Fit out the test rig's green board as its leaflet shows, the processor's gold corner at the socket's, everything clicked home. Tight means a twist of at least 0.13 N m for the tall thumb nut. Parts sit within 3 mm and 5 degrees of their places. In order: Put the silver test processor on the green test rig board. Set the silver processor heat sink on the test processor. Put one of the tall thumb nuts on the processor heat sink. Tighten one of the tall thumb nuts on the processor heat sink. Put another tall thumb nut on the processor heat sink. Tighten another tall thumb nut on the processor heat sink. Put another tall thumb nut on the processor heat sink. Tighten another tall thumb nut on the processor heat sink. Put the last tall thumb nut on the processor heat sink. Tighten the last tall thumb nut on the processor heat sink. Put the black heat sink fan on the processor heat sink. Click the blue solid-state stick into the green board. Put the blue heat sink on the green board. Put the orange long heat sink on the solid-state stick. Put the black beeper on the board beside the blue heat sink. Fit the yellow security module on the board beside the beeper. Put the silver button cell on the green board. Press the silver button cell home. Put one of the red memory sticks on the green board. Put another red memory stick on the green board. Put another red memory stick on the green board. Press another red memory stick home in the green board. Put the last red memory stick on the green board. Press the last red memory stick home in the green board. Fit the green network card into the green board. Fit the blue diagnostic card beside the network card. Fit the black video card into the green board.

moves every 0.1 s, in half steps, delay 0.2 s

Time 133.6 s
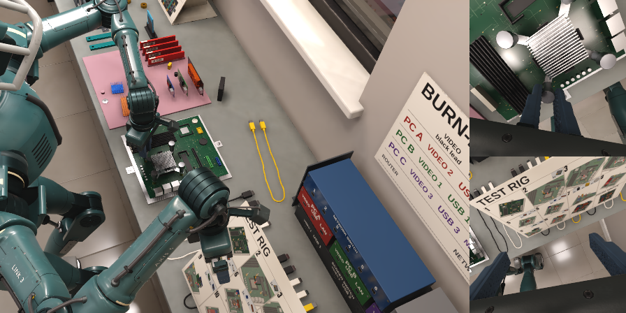C553 R519704346517599504523500403110e460689304 L469776454500600500453500412017e441706522

L500502503501624502500
L500502503501624502500
L500502503501624502500e502494499
L500502503501624502500
L500502503501624502500
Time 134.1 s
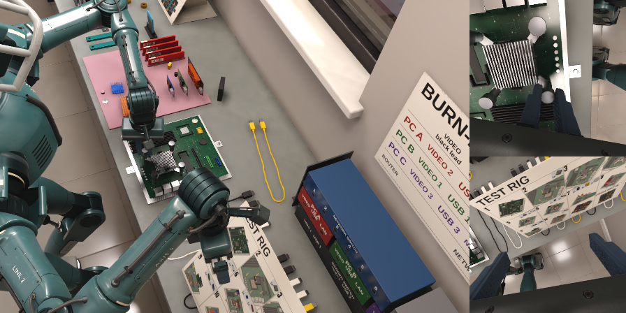C553 R519704346516599504523500403110e460689304 L469776454500600500400500504017e441705522

L501502504500622500500e498496501
L501502504500622500500
L502502503503624500500
L501502502502624499500
L501502502500624500500e500494500
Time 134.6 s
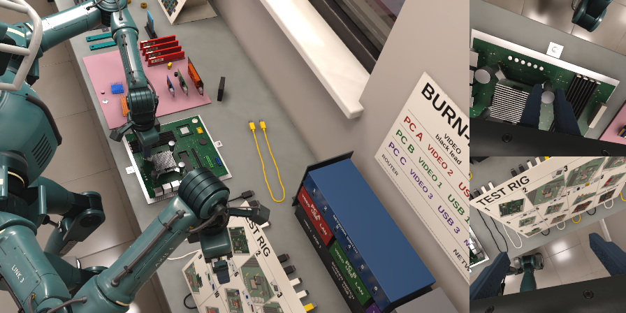C553 R519704346517599504523500403110e460689304 L469776454500600500458500591017e442704522

L501502502500624500500
L501502502500624500500
L501502502500614500500
L501502502500574500500
L501500502500530500500
